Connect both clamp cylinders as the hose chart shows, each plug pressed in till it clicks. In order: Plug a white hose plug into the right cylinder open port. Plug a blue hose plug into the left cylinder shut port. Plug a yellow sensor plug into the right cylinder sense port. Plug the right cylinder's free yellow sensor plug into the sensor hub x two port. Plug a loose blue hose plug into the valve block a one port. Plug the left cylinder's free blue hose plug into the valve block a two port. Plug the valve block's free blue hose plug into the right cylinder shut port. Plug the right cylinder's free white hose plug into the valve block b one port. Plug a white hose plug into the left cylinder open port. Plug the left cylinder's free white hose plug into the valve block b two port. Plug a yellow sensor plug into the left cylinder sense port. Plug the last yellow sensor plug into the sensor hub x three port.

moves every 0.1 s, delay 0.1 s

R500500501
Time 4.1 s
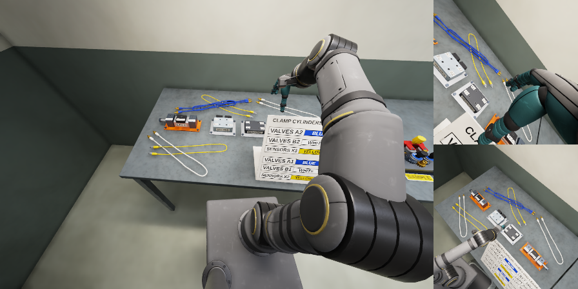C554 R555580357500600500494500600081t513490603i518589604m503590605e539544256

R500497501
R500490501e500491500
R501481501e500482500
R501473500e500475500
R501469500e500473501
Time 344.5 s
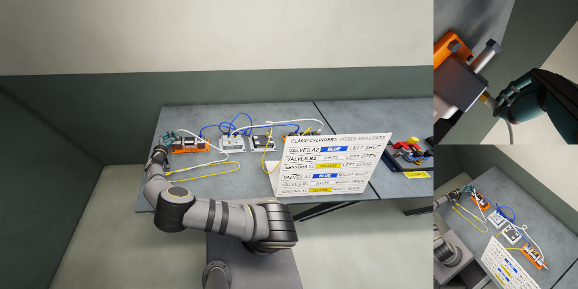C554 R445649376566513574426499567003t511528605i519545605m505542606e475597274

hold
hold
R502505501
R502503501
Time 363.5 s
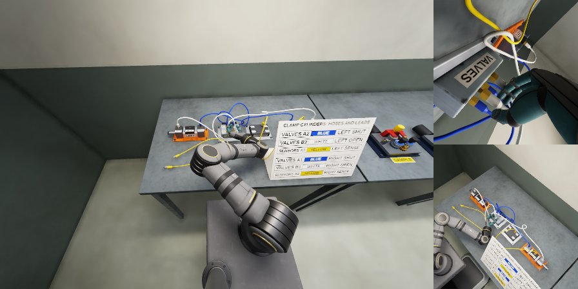C554 R523651389502514599400500502017t513524604i520554605m506554605e489604309

R500499498t500505500i500495500m500494500
Rt501500500i500495500m500494500
Ri500495500m500494500
R501500500i500499500m500494500
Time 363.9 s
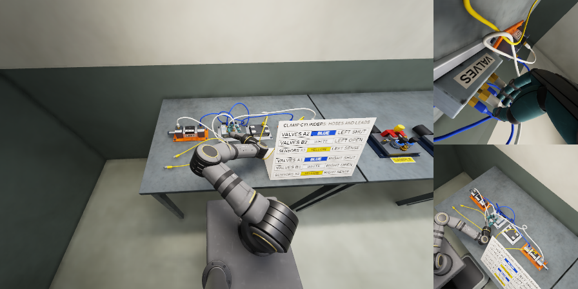C554 R523651389502514599400500502008t512527605i520549606m505548606e489604308

Rt500501499
Rt501517495i498491497m499493496
Rt503530487i497484493m498488492
Rt504532485i496483492m498487491
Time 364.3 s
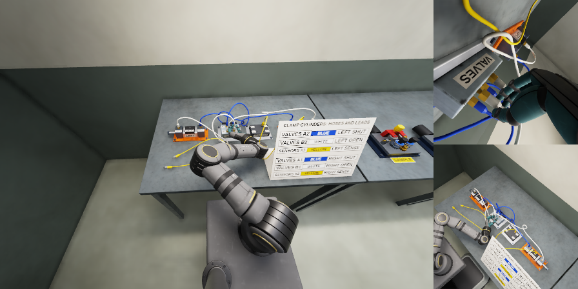C554 R523651389502514599400500502005t512527604i520547606m505543606e489604308

Rt503523491i496487495m499492495
Rt504526489i494487495m497491495
Rt505531485i493484493m497488493
R501502500t506534481i493482491m497486491
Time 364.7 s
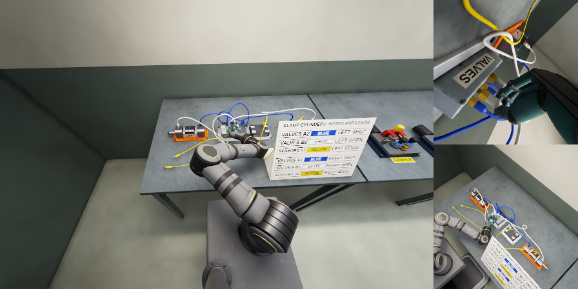C554 R523651389502514599400499502000t511530604i522545606m507541604e489604308

R502504500t507536478i491480490m496484490
R502505500t508532480i492480490
R502506499
R502507499m498485490
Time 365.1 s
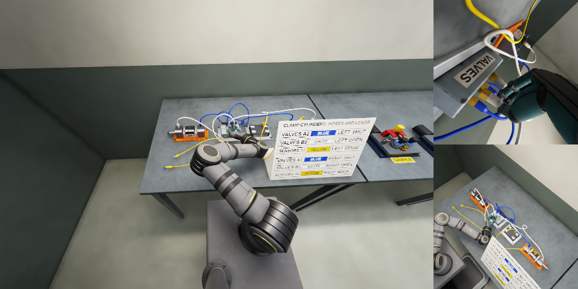C554 R523651389502513599400499502000t509536602i521544606m505540603e489605309

R502508499i493479489
R502509500m498484489
hold
hold
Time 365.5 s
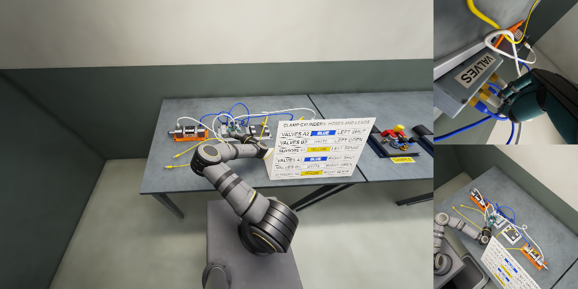C554 R521652389502513599400499502000t508536602i521544606m505541604e487606309

hold
R503509500
R504509500
R504510500
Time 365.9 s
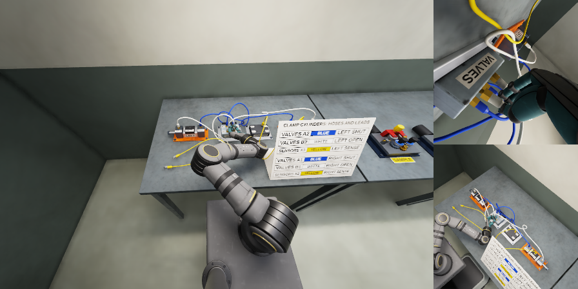C554 R523651390502513599400499502000t508537602i520544606m505541605e490605309

R504510500
R503511499
hold
hold
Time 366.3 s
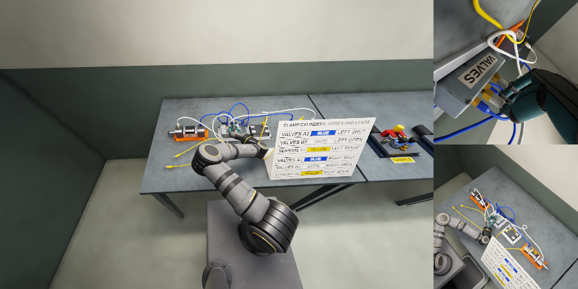C554 R524652390502512599400499502000t506538601i520544606m505542606e490606310

hold
R503508500t512529483
R502505500t510520489i496486493m499488491
R501502500t508502499i499500498m500501497
R500500500t507488503i501509500m500510499
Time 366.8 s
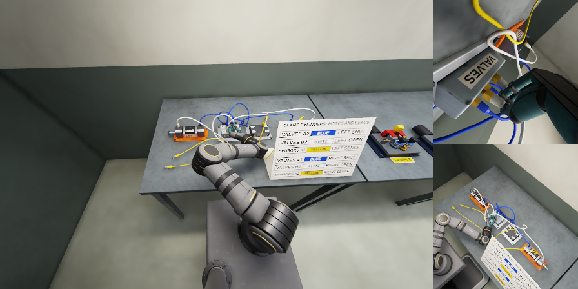C554 R524652390502513599400499502000t506538601i520544606m505543606e490605310

R500499498t507486504i500511500m500510500
R499498497t508486503i500510500
R498497496t505491502i499505500
R499497496t501498500i499501500
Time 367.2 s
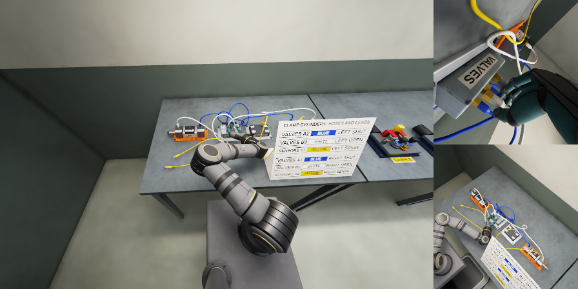C554 R523652389502514599400500502015t513525604i520554605m505552605e489605309

R499498497t499502500i500499500m501502501
Rm501503501
hold
Rt499501500
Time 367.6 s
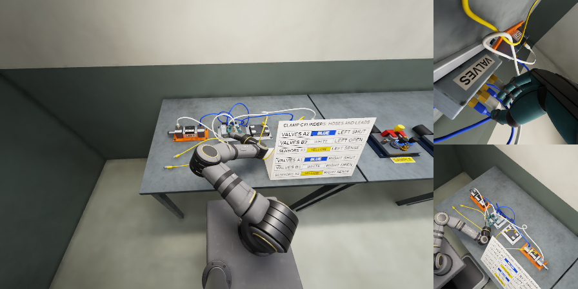C554 R523651388502514599400500502018t514523605i520555605m506553605e489604308

hold
Rm500502500
hold
Rt500505500i500497500m500496500
Rt500506500i500495500
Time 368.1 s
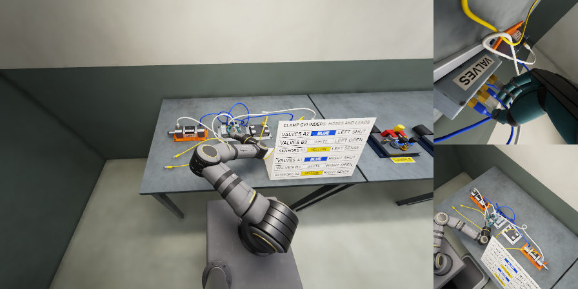C554 R523651388502514599400500502017t513524605i520554605m506554605e489604308

Rt500506499m500495500
Rt500500499i500495500m500495500
Ri500495500m500495500
R500500499i500495500m500495500
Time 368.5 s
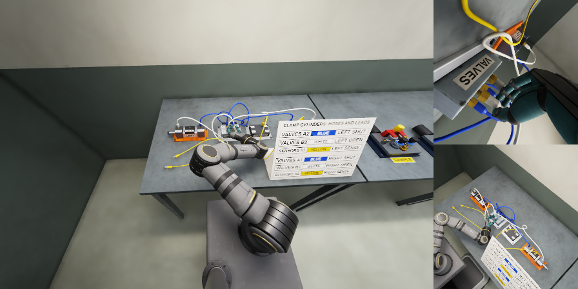C554 R523651388502514599400500502009t512526605i520549605m506548605e489604308

Ri499500500m500495500
Rm500494500
Rm500494500
Rt501504500i500498500m499498499
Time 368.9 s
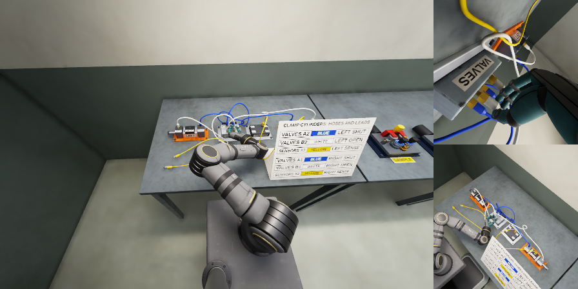C554 R523651388502514599400500502009t512524604i520548606m506544606e489604308

Rt502520494i499490496m498491494
Rt504533485i497483492m497485489
Rt506538480i496481491m498481487
Rt505531485i497486494m499484490
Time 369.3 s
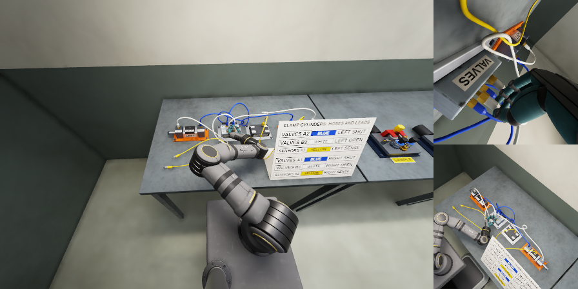C554 R523651388502514599400500502004t512527604i519544604m505542605e489604308

R501500501i497485493m498484490
R501501502t506535482i497483492m498482489
R501502502t506538478i497481490m498480487
R501504502t506539478i495481490
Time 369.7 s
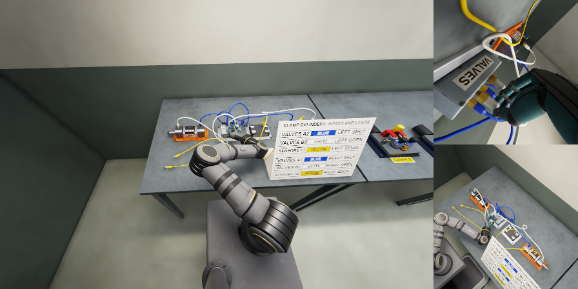C554 R523651388502514599400500502003t512527604i520544605m505542606e489604308

R501506502m497479486
R502507502
R502507502i494481491
R502507502
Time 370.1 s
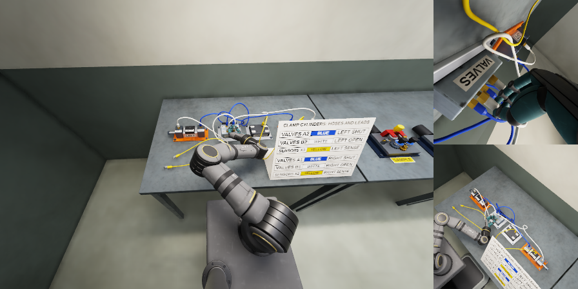C554 R521652388502513599400500502003t512527604i520543605m505541606e487605308

hold
Rt507541477i494480490m496479486
hold
hold
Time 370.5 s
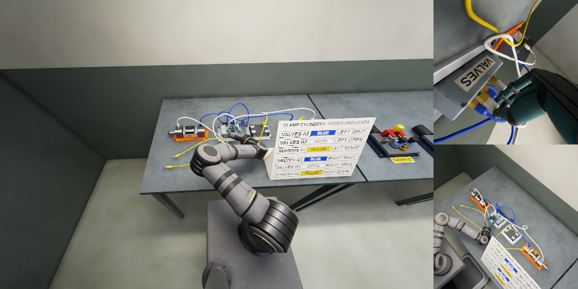C554 R521653388502513599400500502003t512526605i520543606m506540606e487606309

hold
R501507502i494480489
R501509503
hold
R501510503
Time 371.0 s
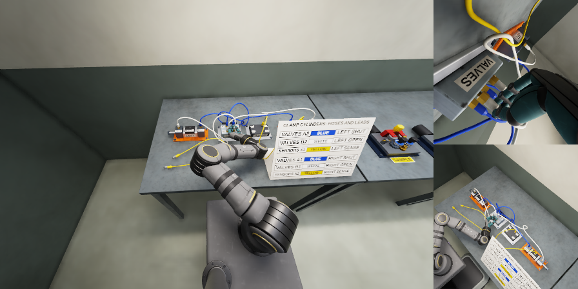C554 R523652389502513599400500502003t512526605i520542606m506540606e489605309

hold
R501511502
hold
hold
hold
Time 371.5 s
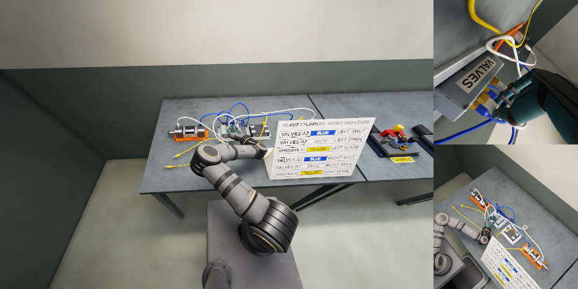C554 R520653389502513599400500502003t512526605i520542605m506539606e487606309

hold
R502505503
R502503503
R502501503
R502500503
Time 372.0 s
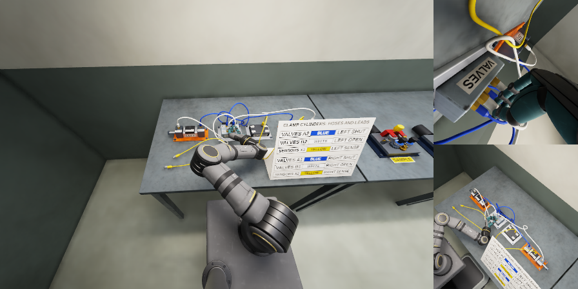C554 R523652389502513599400500502003t512526605i520542605m506540606e489605309

R502499503
hold
hold
hold
R501500501t505539480i495483491m497483488
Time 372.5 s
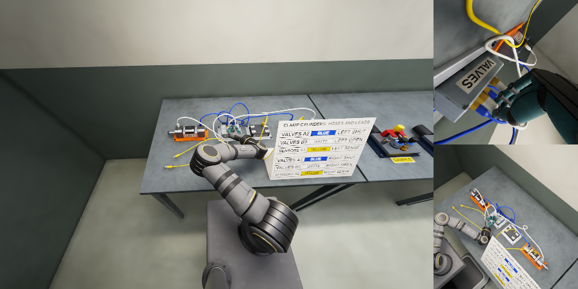C554 R523652388502514599400500502003t512526605i520542605m506540606e489604309

Rt503524491i498497498m499496495
Rt501503498i501509500m500513499
R502500501t500495500i501514501m500518500
R503501500t501493500i501516500m499516499
R503500498t501493500i500510499m499509499
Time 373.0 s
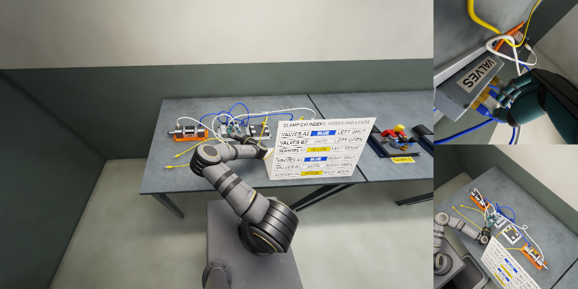C554 R523652388502514599400500502015t512525604i521552606m506553606e489604309

R503499493500502500500t500497500i499503499
R501497488500505500500m500503500
R499495482500509500500t500501500m500500501
R497494478500511500500t500501500i500499500e482485475
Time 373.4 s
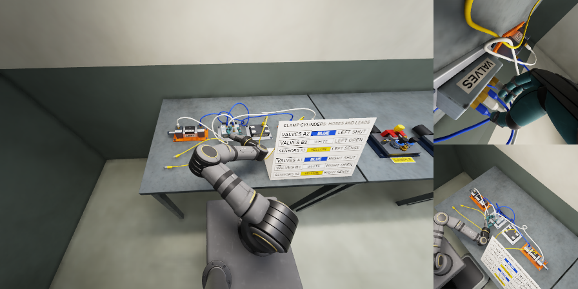C554 R524652386505514599400500505026t512520604i520558605m505559605e488604308

R498495481500509500500
Rm500499500
hold
hold
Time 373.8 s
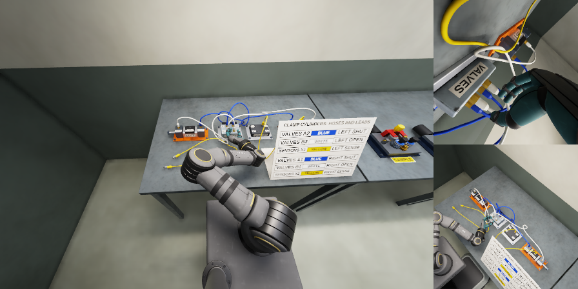C554 R523650381514514598401500514024t513521604i520558605m505558605e484599301

R500500500
hold
R499499499497500502500
R496496497493500507500
R491493494487501513500
R483490491481501520500
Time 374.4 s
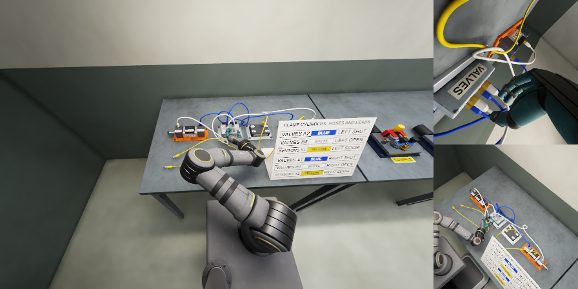C554 R523650380514517598401498515024t513521604i520558605m505558605e484598300

R475489488476501524500
R468489486474500526500
R462490486472500526500e506459476
R456492486471499526500e508461475
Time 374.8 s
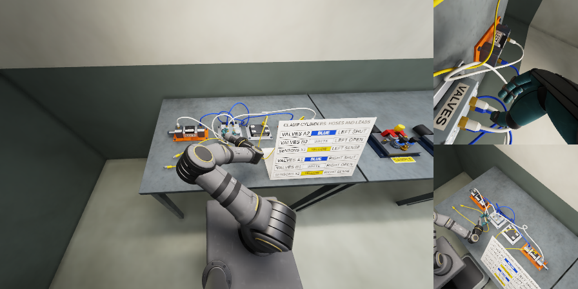C554 R515647376508542591404478519024t513521604i520558605m505558605e484586295

R450493486470499524500e510463474
R444495485469498523500e512465475
R439497484468498521500e513468476
R434499484467498519500e514473480
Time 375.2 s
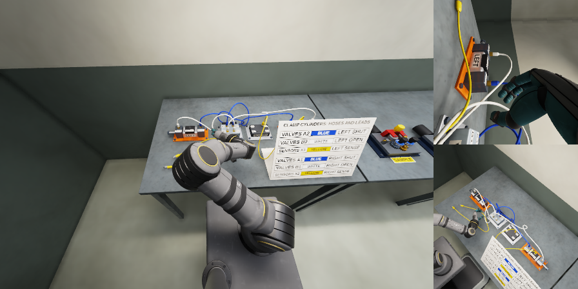C554 R499646371491569572413459528024t513521604i520558605m505558605e487573287

R430501484466499516500e512479483
R428504484465500513500e510485488
R428507484464502510500e506491493
R430510484464505508500e502497498
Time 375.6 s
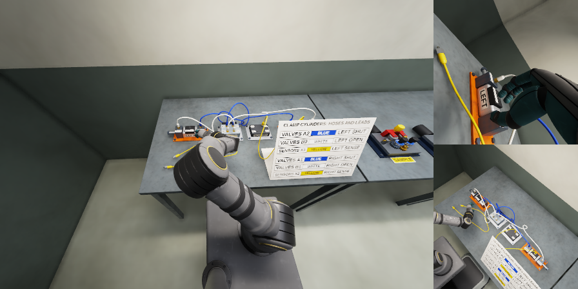C554 R476648365475587542421457544024t513521604i520558605m505558605e491566281

R437514485465508506500e498503502
R446518486466512505500e495507506
R459520489469514504500e494509508
R473519492474515503500
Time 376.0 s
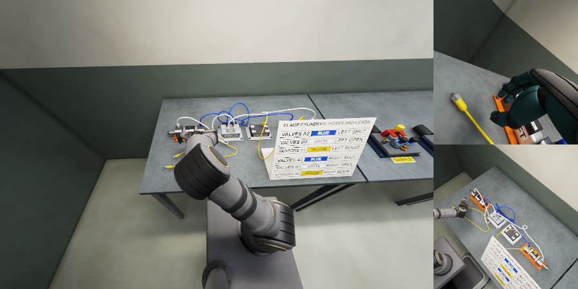C554 R456652360470595511427470561024t513521604i520558605m505558605e491566281

R486514495482512502500
R494508497490507502500
hold
hold
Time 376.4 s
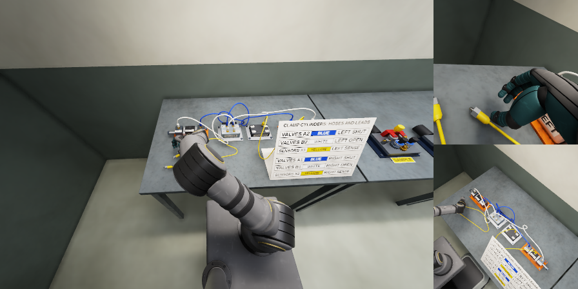C554 R447658356467594489439487578024t513521604i520558605m505558605e490568283

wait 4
R502499500
hold
hold
hold
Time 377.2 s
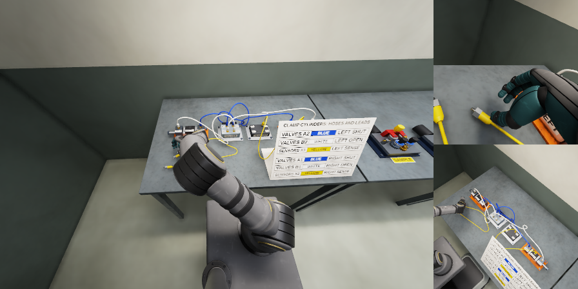C554 R447658356466593488439487579024t513521604i520558605m505558605e490568283

R499506499499501500500
R497513498499503500500
R494522496500504500500
R493527495500505500500
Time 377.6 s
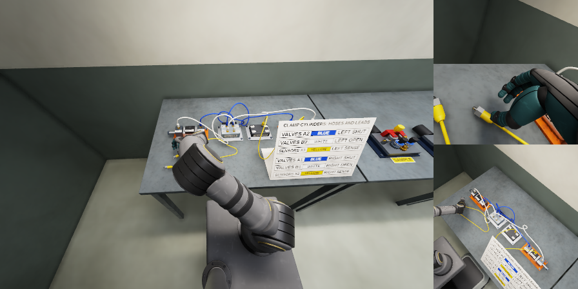C554 R446660356465593488441488580024t513521604i520558605m505558605e489569284

R495527496
R497523498e488517500
R499517499
R500512500
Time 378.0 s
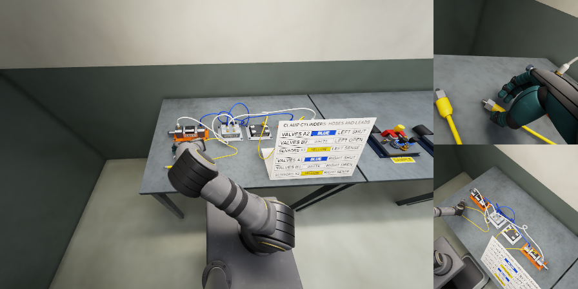C554 R444669355465593490444488582024t513521604i520558605m505558605e485574284

R501507500
hold
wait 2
Rt499503500i500496500m500495500
hold
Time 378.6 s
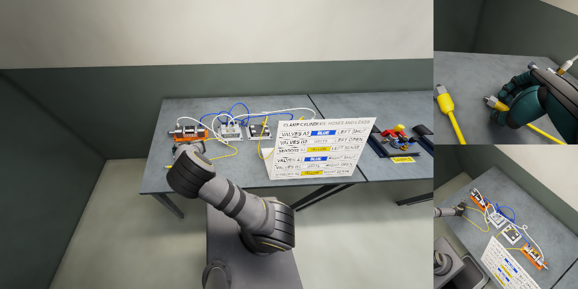C554 R444670355465593490444488582023t513522604i520558605m505558605e484576284

Ri500496500m500495500
R500502501t499503500i500495500m500495500
Rm500495500
Rt499503500i500495500m500495500
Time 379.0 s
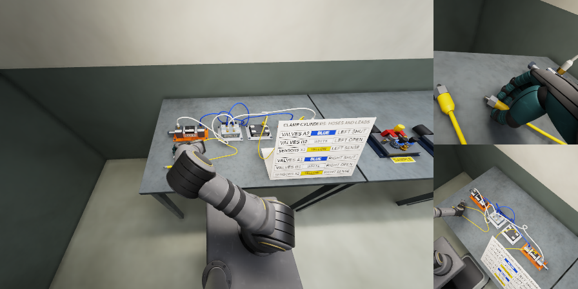C554 R444670354465593490444488582017t514524604i520554605m505553605e484576284

Rt499503500i500495500m500495500
Rt499499500i500495500m500495500
Rt500503499i500498499m500498499
R501503499t501513496i499495498m500495497
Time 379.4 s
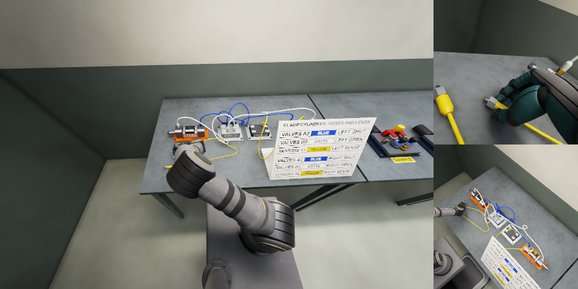C554 R444670355465593490444488582011t513525604i520548606m505549606e484576284

Rt502522492i498492496m499491495
Rt502522492i498491496m499490495
Rt502522492i498490496m499489495
Rt502521492
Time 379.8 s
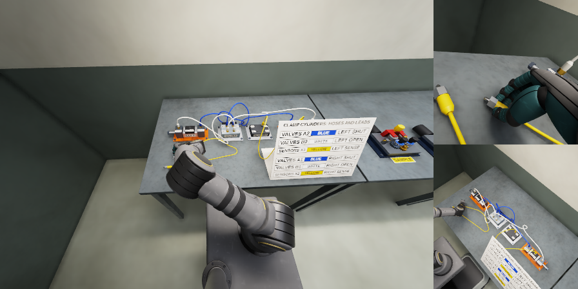C554 R444670355465593490444488582008t513527604i520548605m505548605e484576284

hold
Ri497489496
hold
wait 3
R501501500
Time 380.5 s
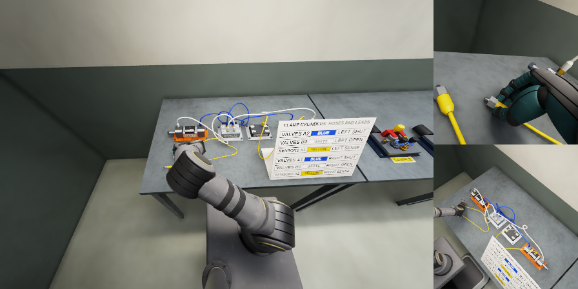C554 R444670355465593490444488582008t513527604i519548605m505548605e484576284

R501497500
R501491500
R501485500
R502480502503499498500t501514495i499493497m499493497
R504480504507497495500
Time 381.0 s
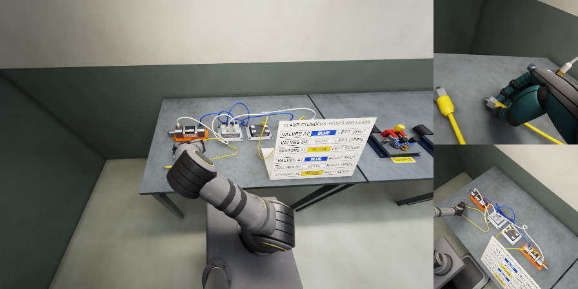C554 R444669354465593490444488582008t513527604i519548605m505548605e485574284

R505479508513494491500
R506477511519490486500e500492482
R507474514524488483500e498494478
R507472515526487481500e497496476
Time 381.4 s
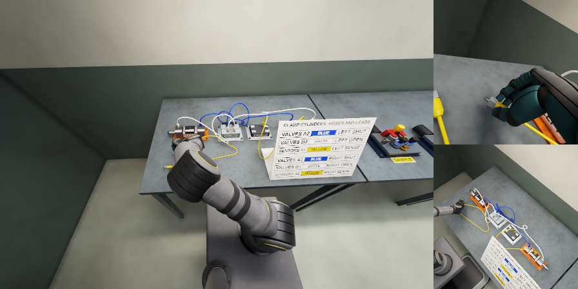C554 R445662357474596499438484577008t513527604i519548605m505548605e486571280

R507472515527487481500
R508474516527487481500t501515495i499492497m500492496
R508477516527487481500t501514495
R509480517527487481500t501516495i499491497
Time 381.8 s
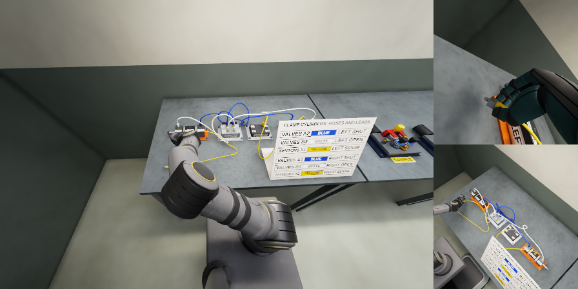C554 R448653362493596526423478560008t513527604i519548605m505548605e485570273

R509483517528487481500t501519493i498490496m500490495e481523476
R510485518528487481500t501521492i498489496e478531476
R510487518528487481500e477539478
R510489519527487481500e478544481
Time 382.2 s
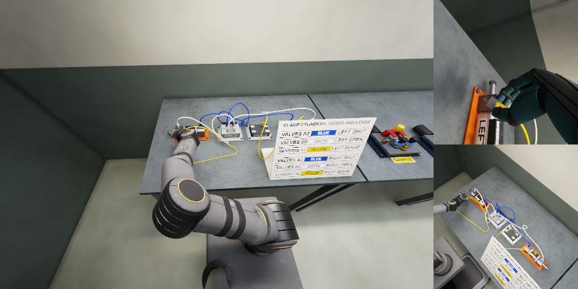C554 R451648368506586550412480544008t513527604i520548605m505548605e480576266

R510491519527487482500
R510492521528486482500t501518493i498492496m499491495
R511496525527487484500t501516494i499493497m499492496
R511502530524488488500
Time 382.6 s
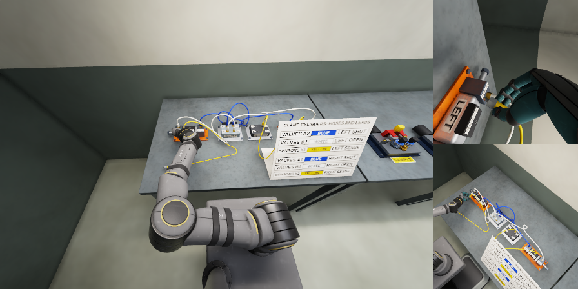C554 R455643376513562577403491523008t513527604i520548605m506548605e473590261

R511509534520490492500t501518494i498491497m499491496
R511513536516491495500t501520492i498490496m499490495
R510514532513492497500t501521492
R508512526509494498500
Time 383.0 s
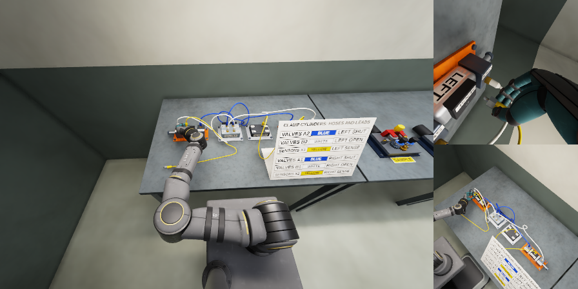C554 R458644386509540591401499510008t514527604i520548605m506548605e470607266

R505509517506496499500
R503505509t501515495i498493498m498492497
Ri498494498
Rm498492496
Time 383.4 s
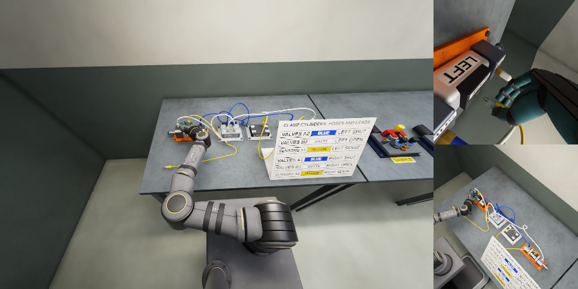C554 R459647393504532595400500504008t514527604i521548605m506548605e471614273

Ri498493497
hold
hold
R500500500e500502499
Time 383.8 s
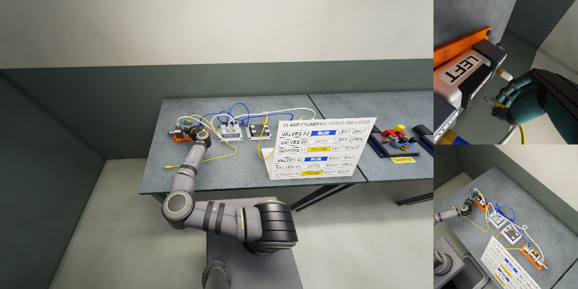C554 R459647393504532595400500504008t514527604i520548605m505547605e471615273

R499502500498500498500t500515495m500494497e500502499
R499503500e500501500
R499504500497500497500
R500504500
